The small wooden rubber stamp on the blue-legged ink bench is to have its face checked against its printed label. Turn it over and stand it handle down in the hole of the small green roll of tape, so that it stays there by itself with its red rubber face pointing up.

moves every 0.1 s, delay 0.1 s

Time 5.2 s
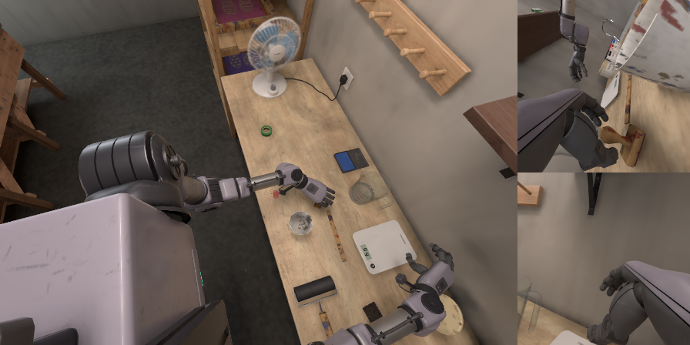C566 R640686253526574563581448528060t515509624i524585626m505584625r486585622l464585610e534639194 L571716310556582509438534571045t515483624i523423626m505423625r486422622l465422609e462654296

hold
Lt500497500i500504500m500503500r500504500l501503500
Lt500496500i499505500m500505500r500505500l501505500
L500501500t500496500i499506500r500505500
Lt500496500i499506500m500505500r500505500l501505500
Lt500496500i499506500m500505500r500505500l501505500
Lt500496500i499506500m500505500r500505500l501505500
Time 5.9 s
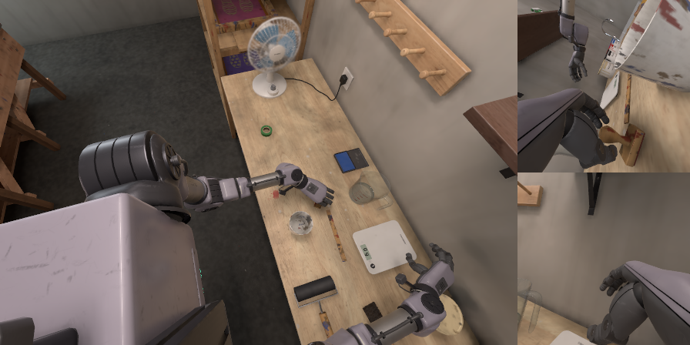C566 R640686253526574563581448528060t515509624i524585626m505584625r486585622l464585610e534639194 L571717310556582509438534571034t515479624i523430626m505429625r487429622l467428609e462654296

Lt500496500i499506500m500505500r500505500l501505500
Lt500496500i499506500m500505500r500505500l501505500
Lt500496500i499506500m500505500r500505500l501505500
Lt500501500i500501499m500505500r500505500l501505500
Lt500501500m500505500r500505500l501505500
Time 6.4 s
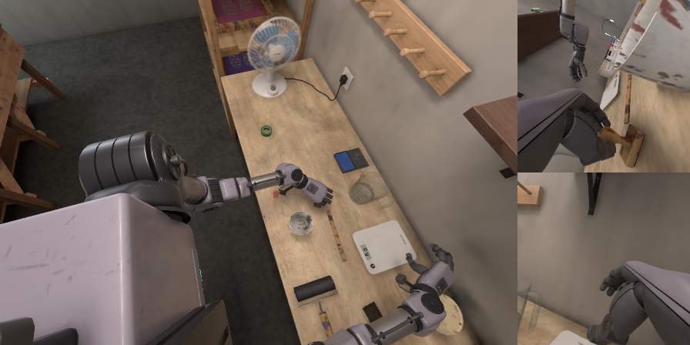C566 R640686253526574563581448528060t515509624i524585626m505584625r486585622l464585610e534639194 L571717310556582509438534571023t515475625i522437626m505437625r488436622l468436609e462654296

Lt501497499i500504499m500499500r501506500l501506500
Lt501491498i499506499m500499499r501506500
Lt501490498i499507499
R500499500501500500500 L500497500t500493499i500505499m500501500
R499498498502500500500 L500492500498500499500
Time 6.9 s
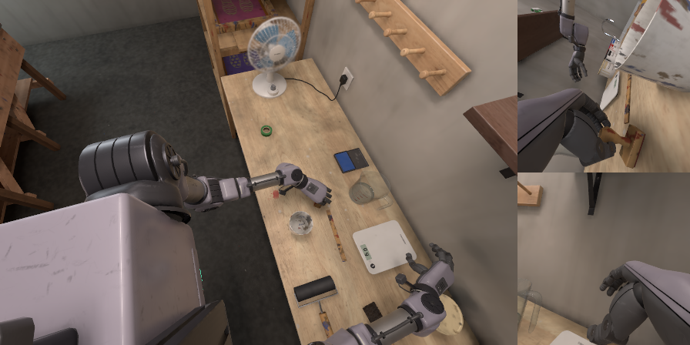C566 R640686253526573563581448528060t515509624i524585626m505584625r486585622l464585610e534639194 L571717310556583509438534571022t515474624i522438626m505437625r488444622l470443609e462654296

R498495496503500500500 L500485499495500498500t501493499i500506499m500502500
R496492495505499500500 L501477497491499497500
R495489493507499500500 L503473493488499497500t501492498
R492486491509498500500 L506472488486499496500
R488485490510498500500 L508474484484499495500
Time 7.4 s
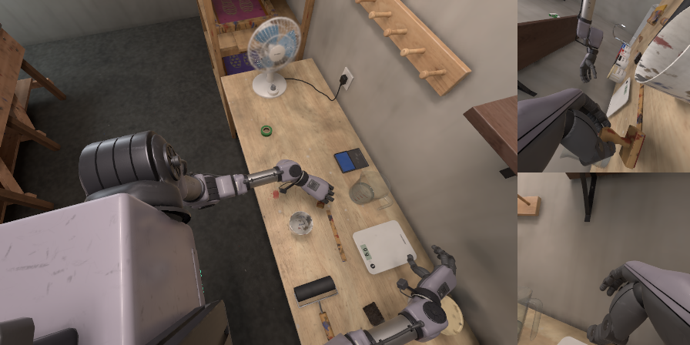C566 R638681251525568569580445524060t515509624i524585626m505584625r486585622l464585610e531642189 L572706308559581498439546565022t514474624i522438626m505437625r489445622l470443609e459653299

R485484489511497501500 L509477481483499494500t501491499i499507498
R482485490512496501500 L509478480482499494500m500502499
R480486490512496501500 L510478479482499494500
R476487491512495501500 L510479479482499494500t502491498
R473488491511494502500 L510479479482499494500
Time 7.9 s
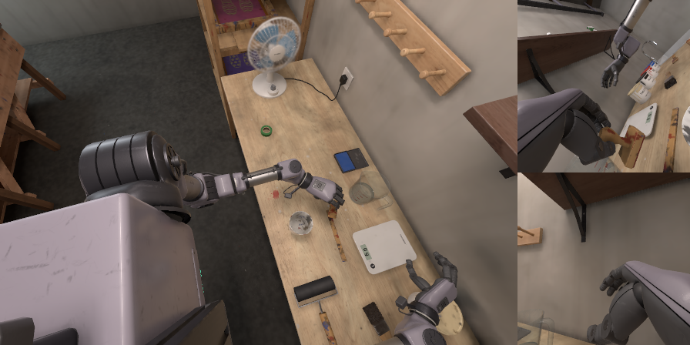C566 R628673246520553583580442517060t515509624i524585626m505584625r486585622l464585610e522648180 L577693296567570476444569545022t514474625i522438626m505438625r489445622l470443609e459654298

R472490492511494502500 L510479478482499495500
R471492493511494502500 L510479479483499495500
R469493493510494503500 L510479479483499494500
R469494493509494503500 L509480479483498494500
R470495494509494503500 L510480478482498495500
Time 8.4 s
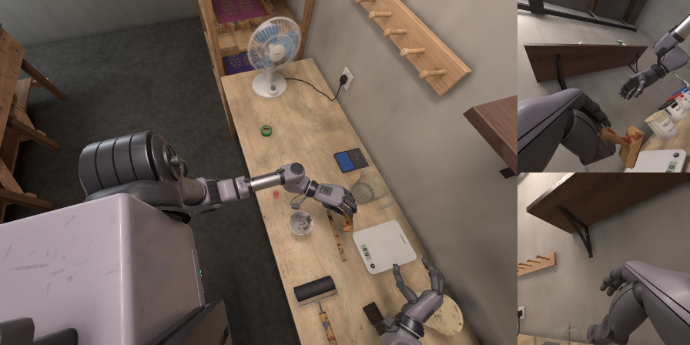C566 R612667243509537593580442515060t515509624i524585626m505584625r486585622l464585610e511653171 L583682284574553457450585519022t515474625i522438626m505438625r489445622l470443609e462654293

R471496494509494503500 L510479477482499495500
R476497495507495503500 L510479478483499494500
R480498496506496502500 L510480479483499494500
R485499497504497502500 L509481479483499495500
R491499498502498501500 L509483481485499495500
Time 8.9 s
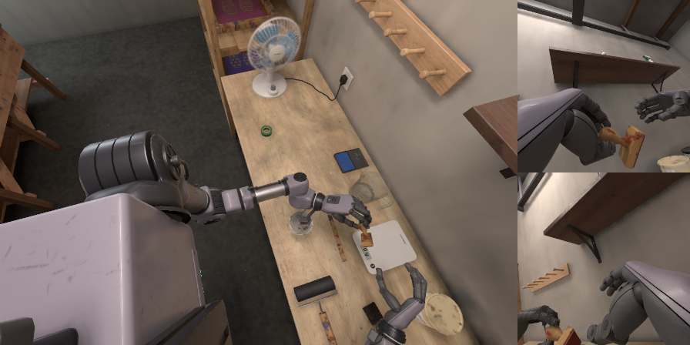C566 R599665240500524597582444514060t515509624i524585626m505584625r486585622l464585610e504654166 L588670272579529446459590489022t515474625i522438626m505438625r489445622l470443609e466655284

R496500499501499501500 L507487486489499496500
R499500500 L504491491493500497500
L502496495496500499500
L501498498
hold
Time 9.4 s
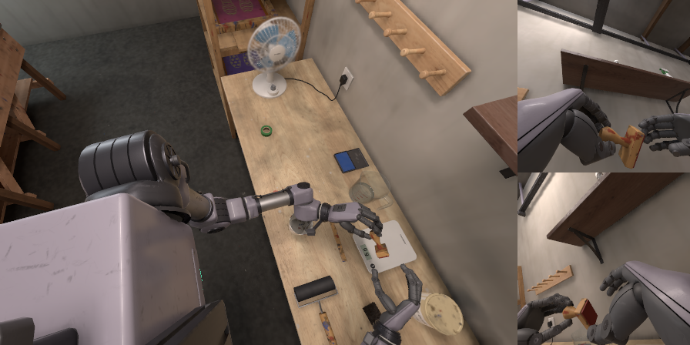C566 R597665240498523597582445514060t515509624i524585626m505584625r486585622l464585610e503654165 L591664266581517443463589474022t515474625i522438626m505438625r489445622l470443609e468655280

hold
hold
R500501504501499500500t500504500i500498500m500496500r500497500l500498500
R501503510501498500500t500505500i500496500m500495500r500495500l501496500
R502504517501497500500t500505500m500495500
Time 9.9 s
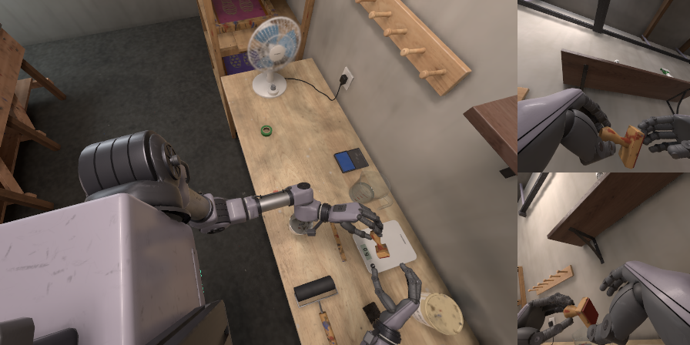C566 R597666242497522597582445515056t515512624i524583626m505582625r486582622l464583610e504654167 L591664266580517443463589474022t515474625i522438626m505438625r489445622l470443609e468655280

R501505522501497500500t500504500i500496500m500495500r500495500l501497500
R500505522t500504500i500495500m500495500r500495500l501497500
R500505519500499501500t500504500i500495500m500495500r500495500l501497500
R500503513t500504500i499495500m500495500r500495500l501497500
R500501508t500504500i499494500m500495500r500495500l501497500 L500500500
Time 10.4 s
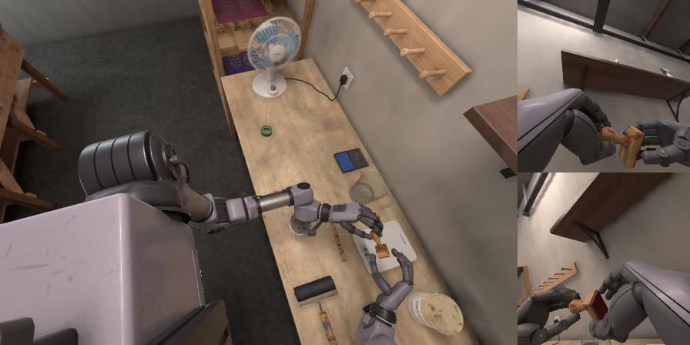C566 R597668252494521598582445517042t515518624i523576626m505574625r487575622l465578610e507654175 L591664266581517443463589474022t515474625i522438626m505438625r489445622l470443609e468655280

Rt500504500i499494500m500495500r500495500l501497500
R500501501t500504500i499493500m500495500r500495500l501497500
Rt500504500i499493500m500495500r500495500l501497500
Rt500504500i499493500m500495500r500495500l501497500
Rt500504500m500495500r500495500l501497500
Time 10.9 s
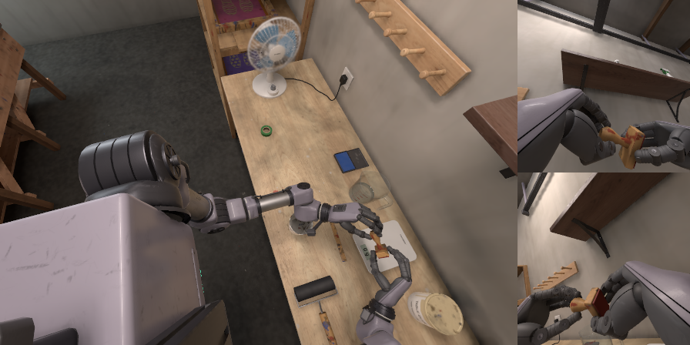C566 R597668253494521597582445517030t515522624i522567626m505567626r487567622l466573610e507654176 L591664266580517443463589474022t515474625i522438626m505438625r489445622l470443609e468655280

Rt501505499i500496498m500499499r501493500l501495500
Rt501513497i499493497m500498498l502492500
Rt502520495i499490497m500496498l502490500
Rt502520494i499489497
Ri499487497m500494498 B501504506
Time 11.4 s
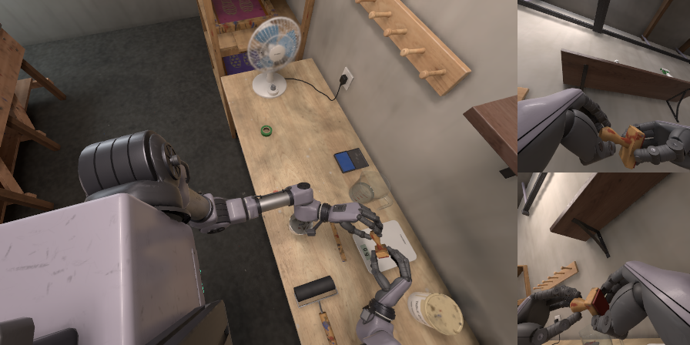C566 R597668253494521597582445517027t515525624i522567626m505567625r488560622l469562610e507654176 L591664266580517443463589474022t515474625i522438626m505438625r489445622l470443609e468655280

Rt502518495m500493498r500499500 B502511515
Ri499486496 B503520527
B504528538
B504535548
B505541557
